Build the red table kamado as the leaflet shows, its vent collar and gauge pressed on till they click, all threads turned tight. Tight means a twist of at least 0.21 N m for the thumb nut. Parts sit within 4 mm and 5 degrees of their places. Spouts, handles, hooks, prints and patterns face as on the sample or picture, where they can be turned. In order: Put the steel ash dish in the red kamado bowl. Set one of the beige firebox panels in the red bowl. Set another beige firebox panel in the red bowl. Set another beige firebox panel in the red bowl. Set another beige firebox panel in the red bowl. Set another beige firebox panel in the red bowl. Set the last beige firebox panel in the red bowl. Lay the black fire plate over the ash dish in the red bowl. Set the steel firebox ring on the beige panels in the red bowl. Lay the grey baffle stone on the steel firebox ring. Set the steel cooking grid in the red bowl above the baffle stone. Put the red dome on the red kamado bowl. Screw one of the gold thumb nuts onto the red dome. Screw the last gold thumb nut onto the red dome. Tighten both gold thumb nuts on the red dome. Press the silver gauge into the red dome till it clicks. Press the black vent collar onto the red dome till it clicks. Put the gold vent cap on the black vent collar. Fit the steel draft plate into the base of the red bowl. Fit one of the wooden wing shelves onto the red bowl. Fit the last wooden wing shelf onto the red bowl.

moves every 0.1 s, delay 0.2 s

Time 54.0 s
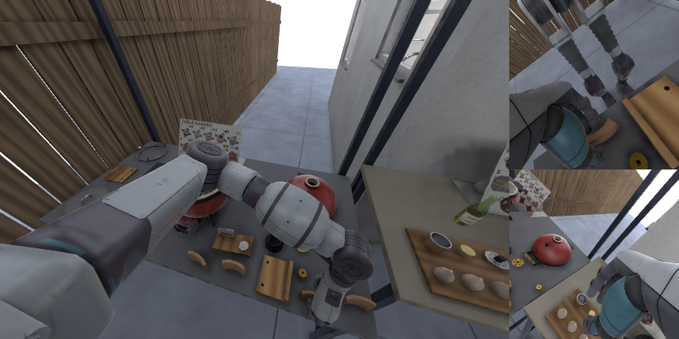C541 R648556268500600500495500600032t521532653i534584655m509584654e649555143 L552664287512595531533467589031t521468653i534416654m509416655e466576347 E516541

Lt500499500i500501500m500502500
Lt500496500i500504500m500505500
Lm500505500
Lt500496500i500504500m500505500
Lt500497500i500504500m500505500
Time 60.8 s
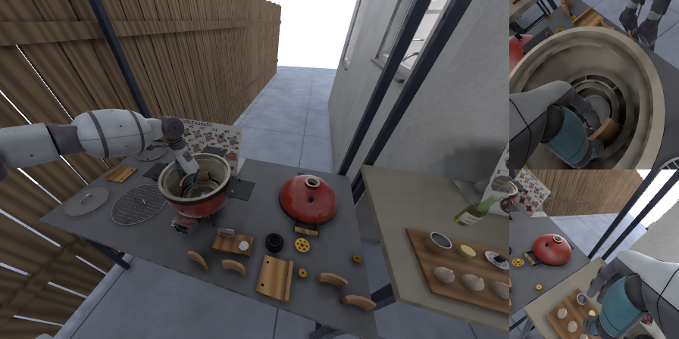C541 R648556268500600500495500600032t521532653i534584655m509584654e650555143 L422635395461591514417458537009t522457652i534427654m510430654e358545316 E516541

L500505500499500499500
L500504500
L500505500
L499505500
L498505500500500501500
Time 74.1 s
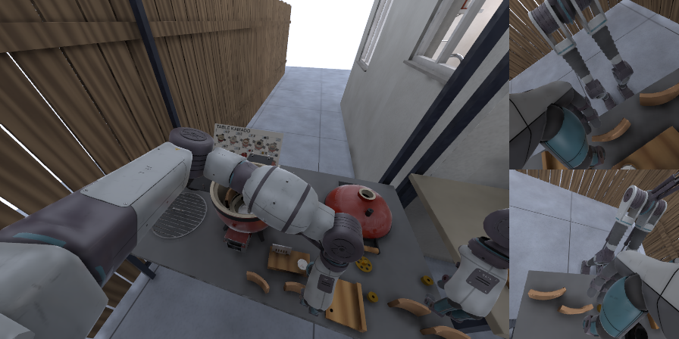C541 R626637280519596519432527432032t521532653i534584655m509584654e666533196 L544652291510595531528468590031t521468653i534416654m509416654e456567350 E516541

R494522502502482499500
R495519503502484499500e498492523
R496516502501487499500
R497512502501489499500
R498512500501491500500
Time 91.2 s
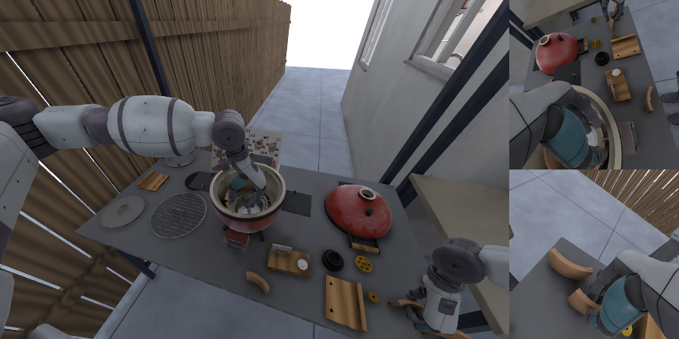C541 R626666279510595531471532410010t522543652i534572654m509574654e663523225 L491610342460592496408460496032t521468653i534416654m509416654e377539333 E516541

L507494483499518500500
L506496484499518499500e508497505
L506499484499518499500
L506501484500518499500
L506503484500519500500
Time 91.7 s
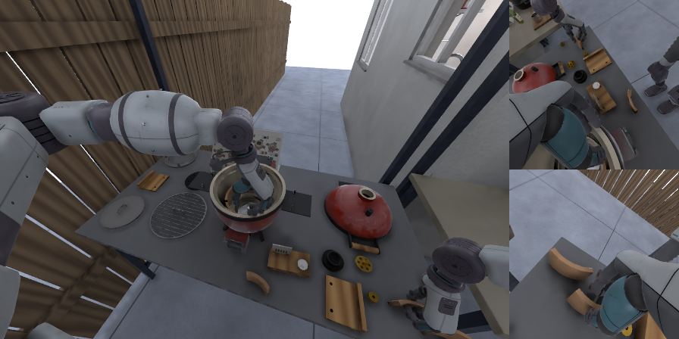C541 R626666279510595531471532410009t522543653i534572654m509574654e663523225 L495606334462592509412461527032t521468653i534416654m509416654e381538335 E516541

L506504485499519500500
L506506485499518499500
L505509486499518499500e510503506
L504511486499518500500
L505511486500518500500
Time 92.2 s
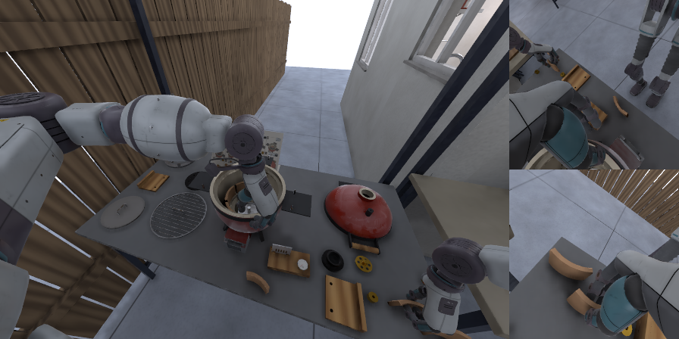C541 R626666279510595531471532410009t522543653i534572654m509574654e663523225 L498607325469593522426462556032t521468653i534416654m509416654e386540339 E516541

L505513486500518499500
L504515487499519499500
L504517487499519500500
L504518487499518500500e514508506
L504519487499518500500e514508506
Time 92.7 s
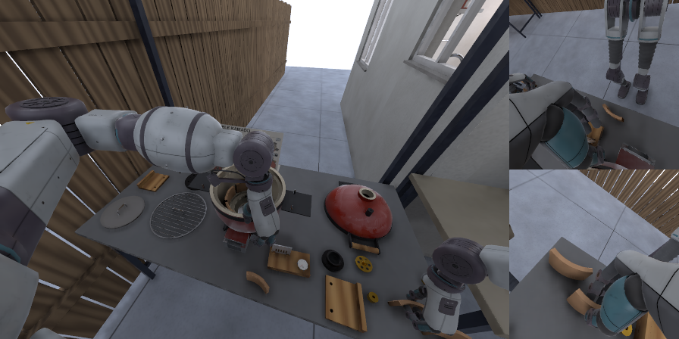C541 R626666279510595531471532410009t522543653i534572654m509574654e663523225 L501614318479593530450463578032t521468653i534416654m509416654e393543342 E516541

L504519488499518499500e514509505
L504521488499519499500
L504520488499519499500
L504521488499518500500
L504521488500518500500
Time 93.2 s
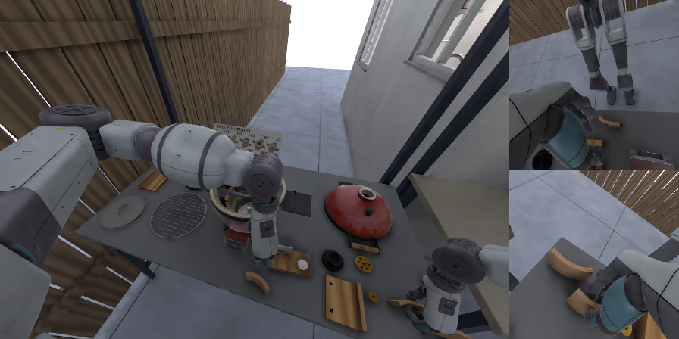C541 R626666279510595531471532410009t522543653i534572654m509574654e663523225 L504625312492594534480465591032t521468653i534416654m509416654e400549345 E516541

L504521489500518500500
L504521488499518500500
L504521488499519500500e518509505
L504521489499519500500
L504521489499518500500
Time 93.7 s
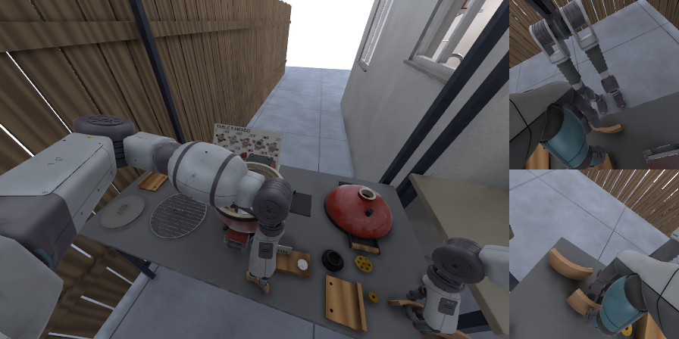C541 R626666279510595531471532410009t521543653i534572654m509574654e663523225 L506637305504594534512466593032t521468653i534416654m509416654e409556347 E516541

L504520489499518500500
L504518490499517500500
L503516491499514500500
L502512493500510500500
L501507496500506500500
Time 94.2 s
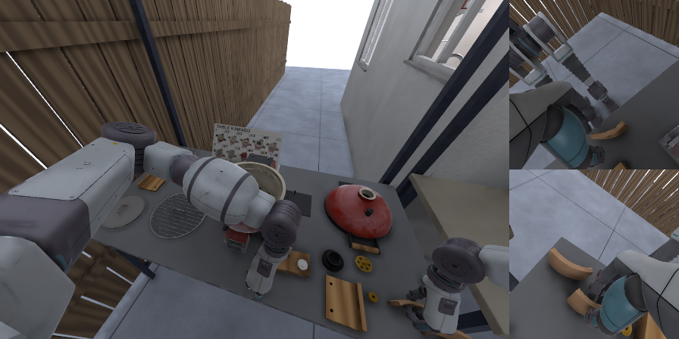C541 R626666279510595531471532410009t521543653i534572654m509574654e663523225 L509648299515594529543467584032t521468653i534416654m509416654e419562349 E516541

L501503498500503500500
hold
hold
R500493500
R500485500
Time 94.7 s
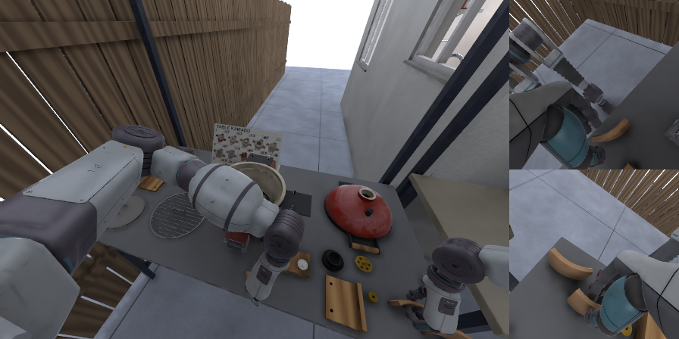C541 R626666279510595531471533410009t521543653i534572654m509574654e663523225 L510651297518594527552467579032t521468653i534416654m509416654e422564349 E516541

R500474501
R500466500
R501458502
R501456503
R501458504
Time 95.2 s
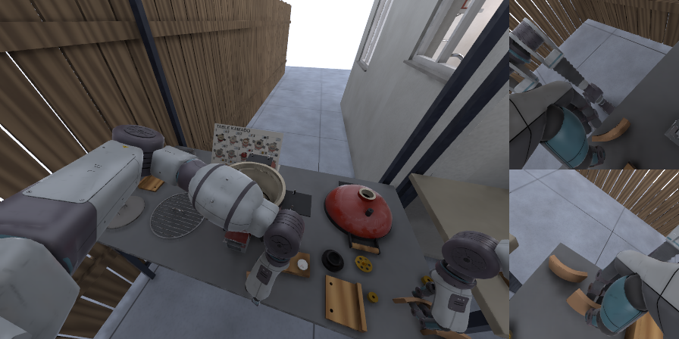C541 R626656279510594531471533410009t521543653i534572654m509574654e664520218 L510651297518595527552467579032t521468653i534416654m509416654e422564349 E516541

R501464504
R501474504
R501483502
R500492501
Rt501514496m499491496
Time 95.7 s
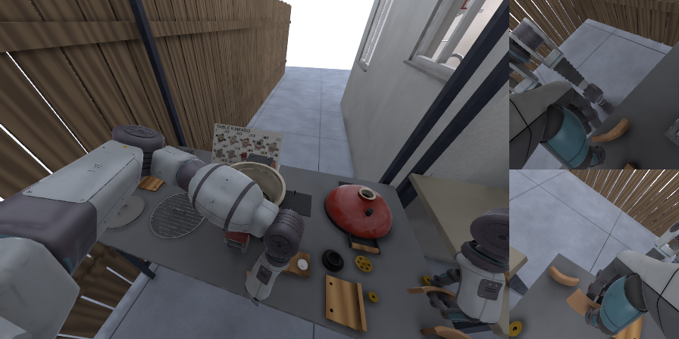C541 R626636281510595531471533410009t521543653i534572654m509574654e664515207 L510651297518594527552467579032t521468653i534416654m509416654e422564349 E516541

Re501502498
hold
R500499500
hold
hold
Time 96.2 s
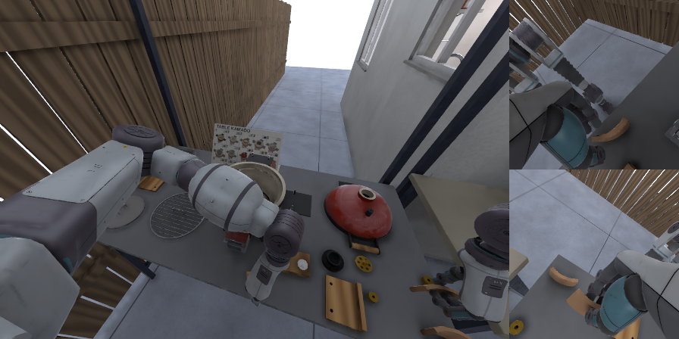C541 R626634281510595531471533410009t521543653i534572654m508574654e664515206 L510651297518595527552467579032t521468653i534416654m509416654e422564349 E516541

R501500500
R502499499500501500500
hold
R502498498500501500500
R503498498500501500500
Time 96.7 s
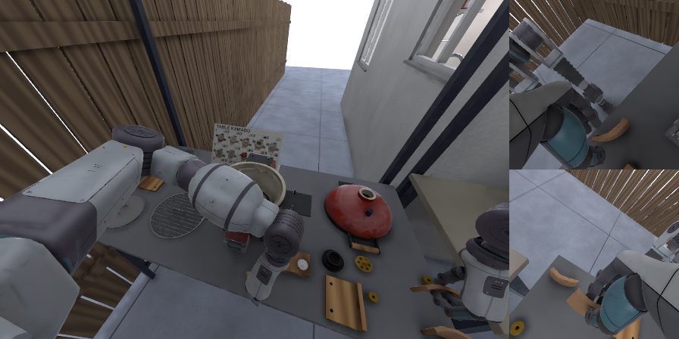C541 R627633281510595531470532410009t521543653i534572654m508574654e664515205 L510651297518595527552467579032t521468653i534416654m509416654e422564349 E516541

R504498498500501500500e500497495
R504497498500502500500
R504496498500502500500
R505497497500502500500e500499493
R506497496500502500500e499498495
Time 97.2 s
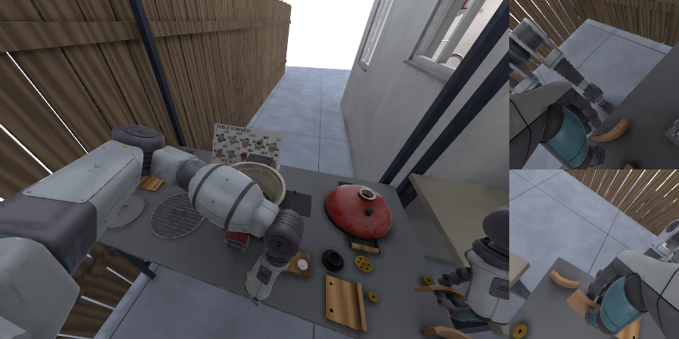C541 R629632280511595531468533411009t521543653i534572654m508574654e664515203 L510651297518594527552467579032t521468653i534416654m509416654e422564349 E516541

R506496496500503499500e500500492
R505496495500503500500e499500493
R505496496500503500500
R506496496500504500500
R506496495500504500500e500501489
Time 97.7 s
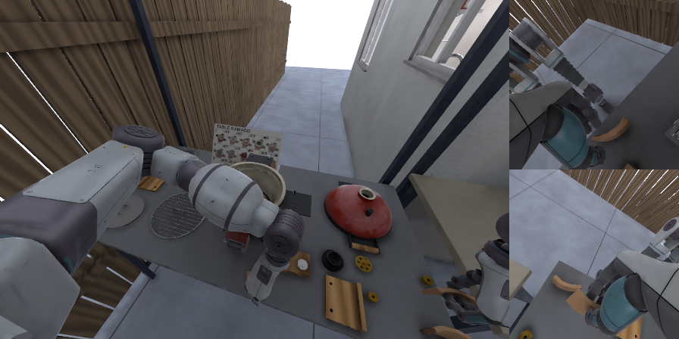C541 R632630278512595530464533413009t521543653i534572654m508574654e664515198 L510651297518595527552467579032t521468653i534416654m509416654e422564349 E516541

R506496494500504500500e499498491 L500500500
R506496494500504499500e499499491
R506496495500504499500e500503489
R506496495500504500500e500503488
R506496494500504500500e499501490
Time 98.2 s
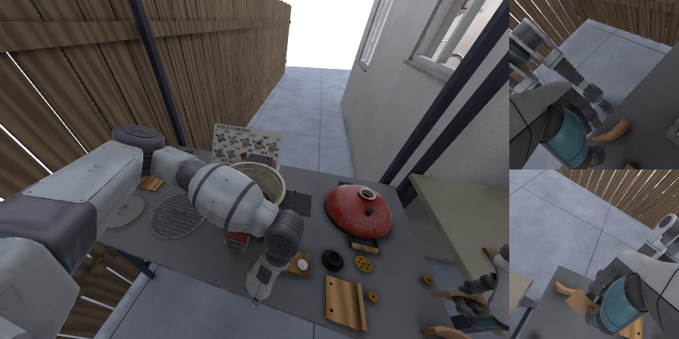C541 R635628275515594529457533416009t521543653i534572654m508574654e664515193 L510651297518595527552467579032t521468653i534416654m509416654e422564349 E516541

R505497493500505500500e499504489
R504496494500505500500
R503496495500505500500
R502498494500506500500e500519486
R500499495500506500500e501530482 Le502498501
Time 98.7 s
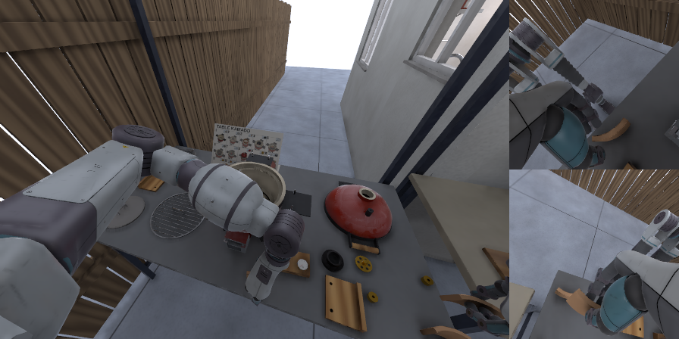C541 R638627272517594528450533420009t521543653i534572654m508574654e663518186 L510651297518594527552467579032t521468653i534416654m509416654e422564349 E516541

R499500497500504500500e501537485
R499499499500503499500e501536486
R498501498e500536489
Re499529491
R499499500500501500500e499522495
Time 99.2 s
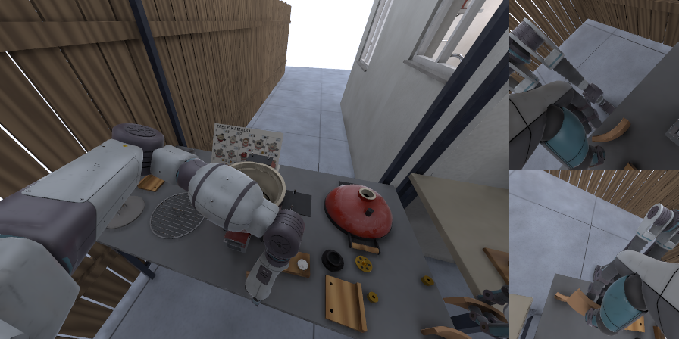C541 R637626270520594527444533424009t521543653i534572654m508574654e664533177 L509651297518595527552467579032t521468653i534416654m509416654e422563349 E516541

R498501500
R498501500500502500500
R498499501e499499500
R496500501500502500500e499501500
R495500501500502500500e499504501
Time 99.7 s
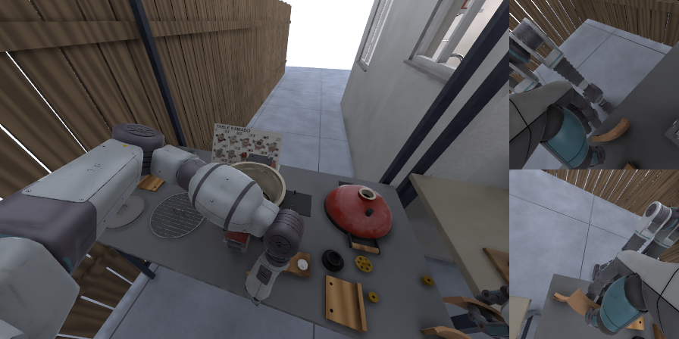C541 R637626270520594527442533426009t521543653i534572654m508574654e663543175 L510651297518594527552467579032t521468653i534416654m509416654e422563349 E516541

R495500502500502500500e499506502
R495500503e500508503
R493500504500501500500e500510504
R492501504500502500500e500510505
R492499505e500509506
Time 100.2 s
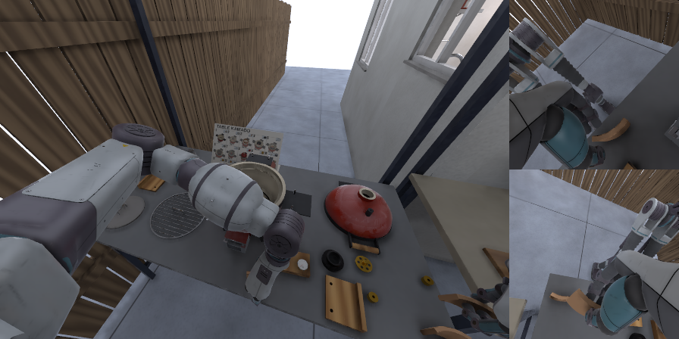C541 R634626272521594526440534427009t521543653i534572654m508574654e663545176 L510651297518595527552467579032t521468653i534416654m509416654e422563349 E516541

R491501505e500512507
R491499507t500513495e501510507
R490499508e501509509
R489499508e501509511
R490497509e501508511
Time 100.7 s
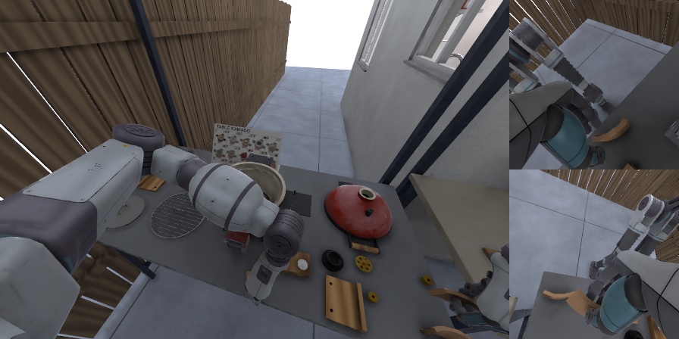C541 R630627275522594526439534428009t521543652i534572654m508574654e663551179 L510652297518595527552467579032t521468653i534416654m509416654e422563349 E516541

R489498509e501508512
R488496510501499500500e500507514
R488497510e501505513
R488497510500499500500e501505515
R488496511500498500500e501505516
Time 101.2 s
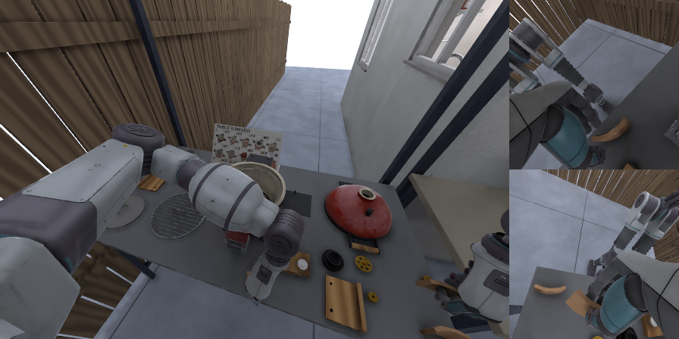C541 R624625280522594527440534428009t521543652i534571654m508574654e664556186 L510651297518594527552467579032t521468653i534416654m509416654e422563349 E516541

R488495511500498500500e501504516
R488495511500498500500e501502517
R488494511500498500500e501500517
R488493511500498500500e501499517
R489493511500497500500e501499516
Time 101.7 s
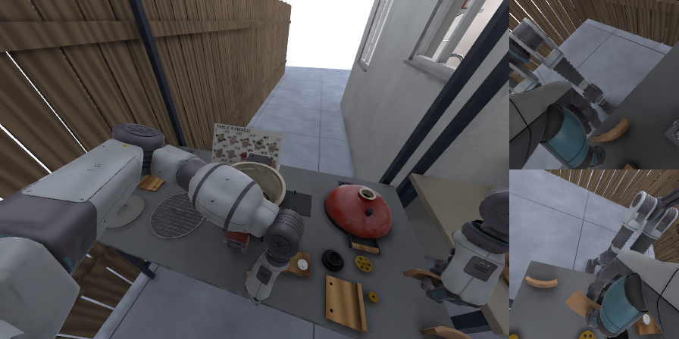C541 R617623286521594527442534426009t521543652i534571654m508574654e665558194 L510651297518594527552467579032t521468653i534416654m509416654e422563349 E516541

R490493510500497500500e500497517
R489493510500497501500t501513496m500490495e500496516
R490492510501497501500e499495517
R491491510501497500500e500494516
R491491509500497500500e500494516
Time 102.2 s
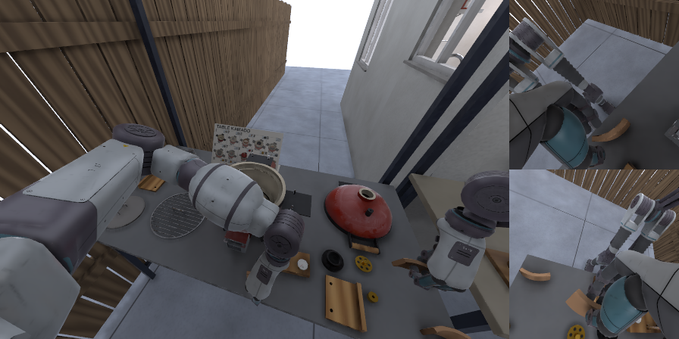C541 R611620292519594528446534423009t521543652i534571654m509574654e665557204 L510652297518594527552467579032t521468653i534416654m509416654e422563349 E516541

R491491509500498500500e500492515
R492491509500498500500e500491514
R493491508500497500500e500490513
R494491508500497500500e500491512
R494491507500498500500e500491511
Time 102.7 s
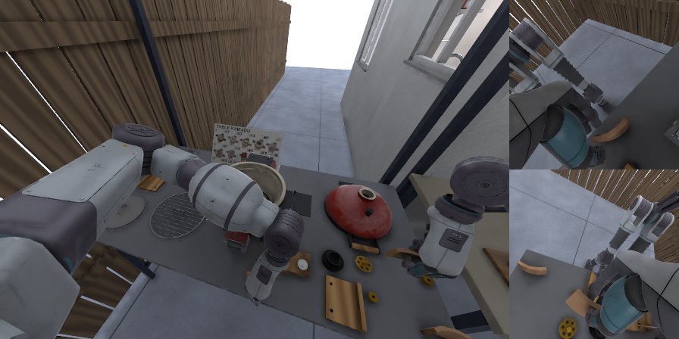C541 R607615297518594530450535421009t521543652i534571654m509573654e665553212 L510651297518595527552467579032t521468653i534416654m509416654e422563349 E516541

R494490507500498500500e499490512
R495490507500498500500e499489511
R496491506500498500500e499489509
R496492505500498500500e500490507
R496491505501498500500e500490506
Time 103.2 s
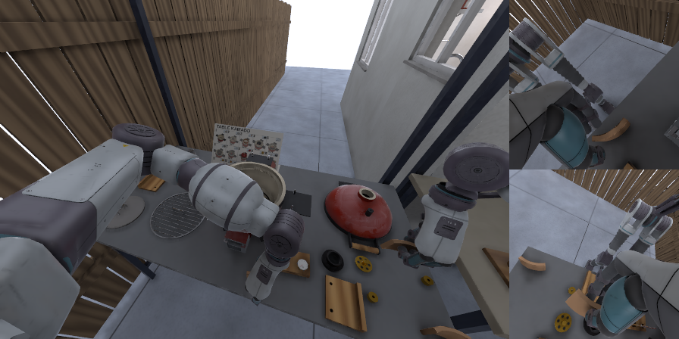C541 R604610301517594530454535419009t521543652i534571654m509573654e665548218 L510651297518595527552467579032t521468653i534416654m509416654e422563349 E516541

R497491505500498500500e500490506
R497491504500498500500e500490505
R498492504e500490504
R498493503500499500500t502513496e499492505
R499492504e500491503
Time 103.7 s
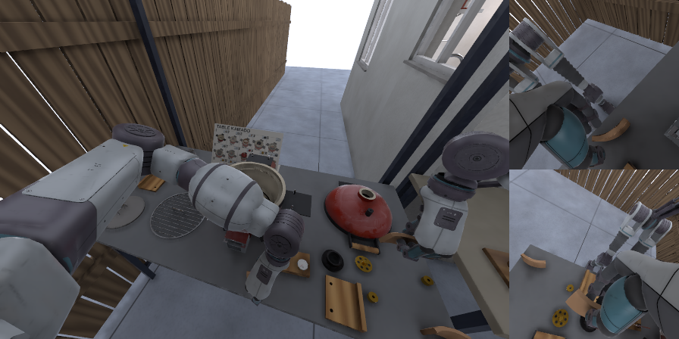C541 R602605304516594531457535417009t521543652i534571654m509573654e665542222 L510651297518595527552467579032t521468653i534416654m509416654e422563349 E516541

R499493503500499500500e499492504
R499494502e500493502
R499493502500499500500e499492503
R500495502e499494503
R500495502e500494501
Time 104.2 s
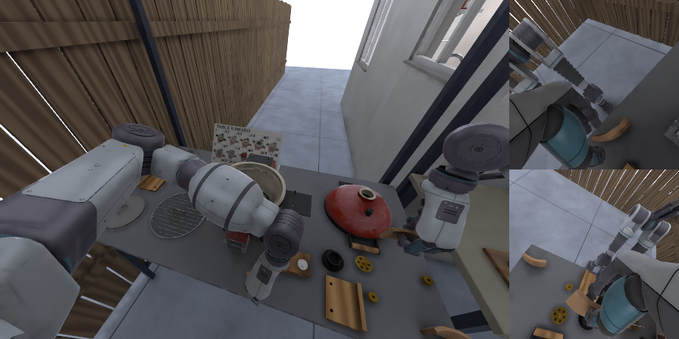C541 R602602305516594532458535416009t521543652i534571654m509573654e665538224 L510651297518595527552467579032t521468653i534416654m509416654e422563349 E516541

R500496502500499500500e500495501
R500496501e499496502
R499497501e500496501
R499498500
R500498500
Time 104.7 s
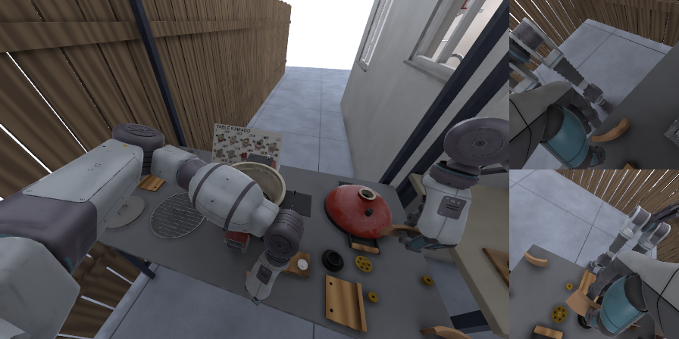C541 R602600306515594532459535416009t521543652i534571654m509573654e664535225 L510651297518594527552467579032t521468653i534416654m509416654e422563349 E516541

hold
R500499500
hold
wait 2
R493500505500501500500
R485500511501502500500
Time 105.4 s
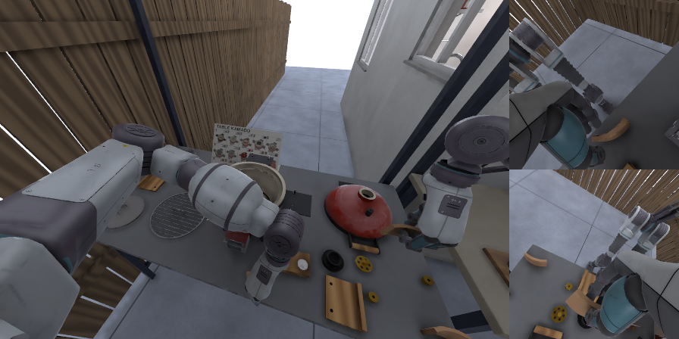C541 R602599306515594532459535416009t521543652i534571654m509573654e664534225 L510651297518595527552467579032t521468653i534416654m509416654e422563349 E516541

R475500518501503500500
R467499524501504500500e488495539
R460500529501505500500e485494545
R457499531501505499500e481496550
R456500531501505500500e479498549
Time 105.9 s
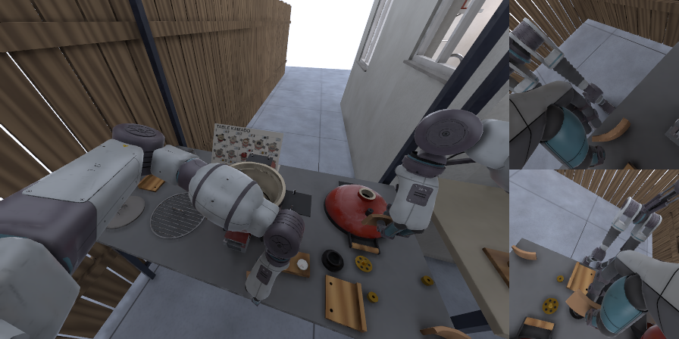C541 R590599315518593532455536419009t521543652i534571654m509573654e661534237 L510651297518594527552467579032t521468653i534416654m509416654e422563349 E516541

R456499531502505500500e477498546
R456498531502506500500e474497545
R456499530502506500500e472498544
R456501530502505500500e470499543
R457500531502505500500e468498541
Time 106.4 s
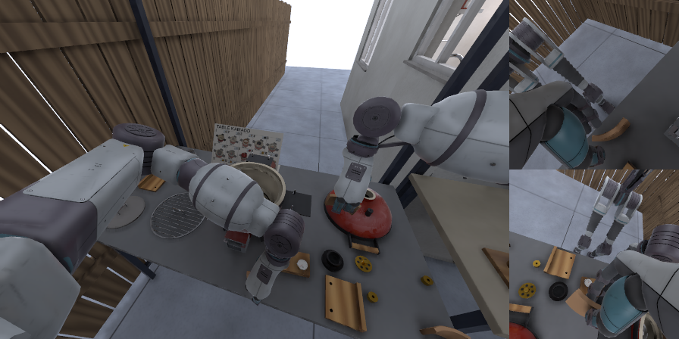C541 R567599333522592531447538425009t521543652i534571654m509573654e649532264 L510652297518594527552467579032t521468653i534416654m509416654e422563350 E516541

R457499532502505500500t501512497e465498540
R456500531502505500500e464499538
R456501531502506500500e463500536
R457502531502506500500e462501534
R457503531502505500500e460501532
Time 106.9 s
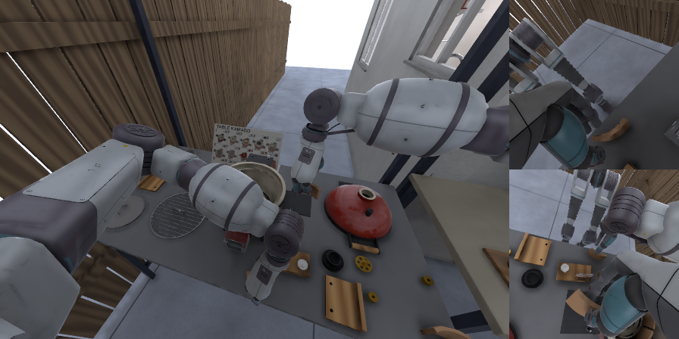C541 R543599350527591531440541431009t521542653i534571654m509573654e632531287 L510652297518595527552467579032t521468653i534416654m509416654e422563349 E516541

R457505531502505500500e458501530
R457506531502505500500e457502528
R457508531502505499500e456505526
R459512531502505499500e455507524
R464518531502505500500e458510520
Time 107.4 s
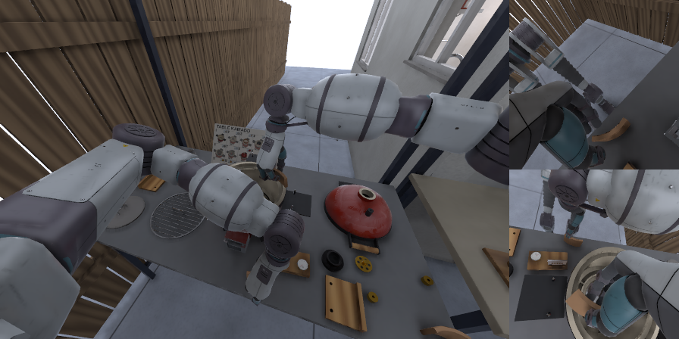C541 R520602367531590529434543439009t521542653i534571654m509573654e609532305 L510651297518595527552467579032t521468653i534416654m509416654e423563349 E516541

R478531525501504500500e470517513
R493542519501502500500e483523507
R503544513e493524503
R507539508e499521500
R507535504e501519499
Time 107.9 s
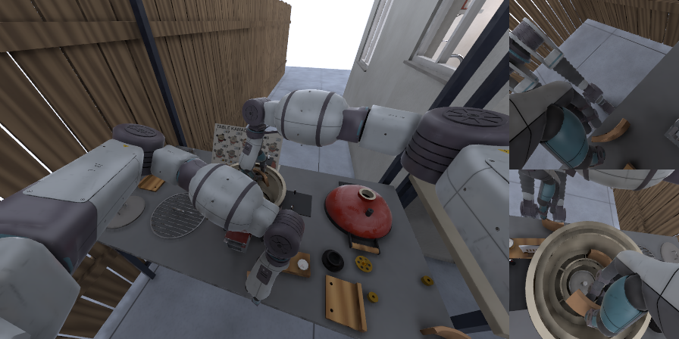C541 R507618380534590527430544444009t521542653i534571654m509573654e590539314 L510652297518595527552467579032t521468653i534416654m509416654e423563349 E516541

R505532502e500517499
R503527502
R502518502
R501510500
hold
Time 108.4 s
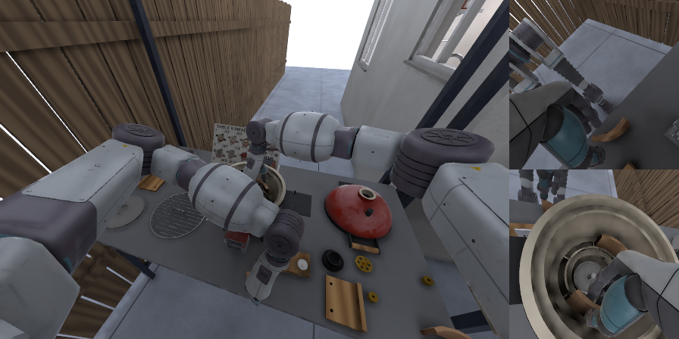C541 R510635383534590528430544444009t521542653i534571654m509573654e589549314 L510651297518594527552467579032t521468653i534416654m509416654e422563349 E516541

R500499500
hold
hold
R499501500498500501500
R499502499497500503500
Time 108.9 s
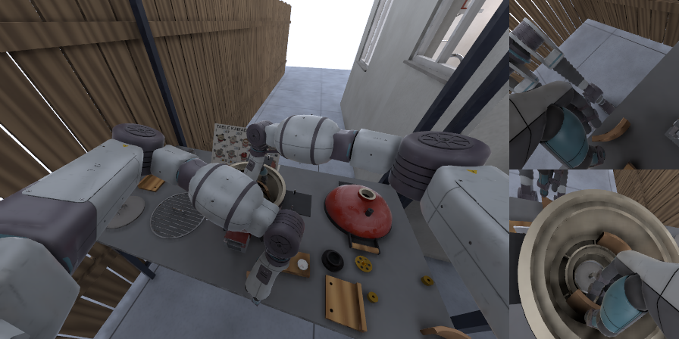C541 R510636383534590528430544444009t521542653i534571654m509573654e588551314 L510651297518594527552467579032t521468653i534416654m509416654e422563349 E516541

R500503499497500503500
R500504499497500502500
R500504499
R500505500
R500504500
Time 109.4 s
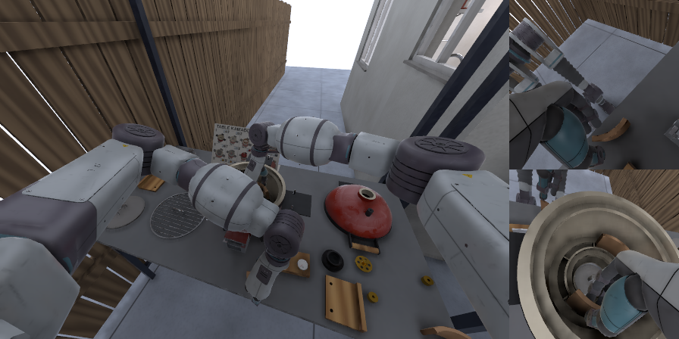C541 R509638382530592524428539442009t521542653i534571654m509573654e588554314 L510651297518595527552467579032t521468653i534416654m509416654e422563349 E516541

R500505500
R500505500
R501505501
R501504501501500499500t502513496
R502503502502500498500
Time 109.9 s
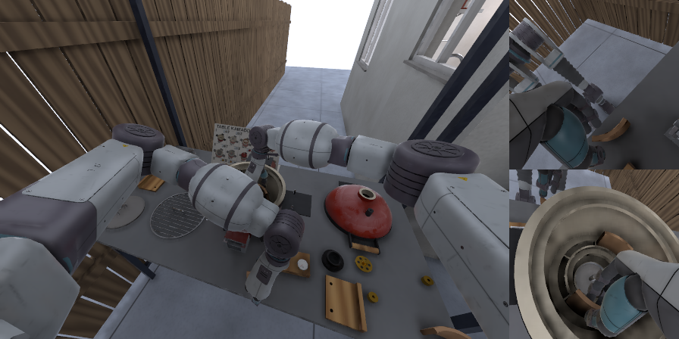C541 R510641382530592524428539442009t521542653i534571654m509573654e588556314 L510651297518595527552467579032t521468653i534416654m509416654e422563349 E516541

R502503502503500498500
R502503502502501498500
hold
R501501501501500499500
hold
